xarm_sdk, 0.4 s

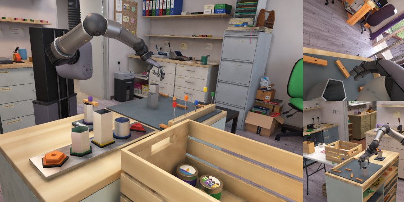R 487 94 129, 0 0 -100, 96 28 0, 59, tips 13 4 105, 20 75 106, 6 75 105, -8 33 55. Base. Camera 810 -1016 340, -28 92 -28, 95 30 5
arm.set_servo_cartesian([487.0, 93.7, 129.2, -179.8, 0.0, 106.0])
arm.set_gripper_position(618)
arm.move_thumb(13.0, 3.7, 104.6)
arm.move_index(19.9, 74.9, 105.6)
arm.move_middle(5.5, 74.9, 105.3)
arm.move_ring(-8.2, 33.3, 55.0)
base.move(0.0, 0.0, 0.0)

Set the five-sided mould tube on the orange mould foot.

arm.set_servo_cartesian([486.8, 98.2, 121.6, -179.9, -0.2, 106.4])
arm.set_gripper_position(621)
arm.move_thumb(13.1, 4.1, 104.5)
arm.move_index(19.9, 74.7, 105.5)
arm.move_middle(5.5, 74.3, 105.3)
arm.move_ring(-8.2, 33.3, 55.1)
base.move(-0.1, -0.1, 0.0)
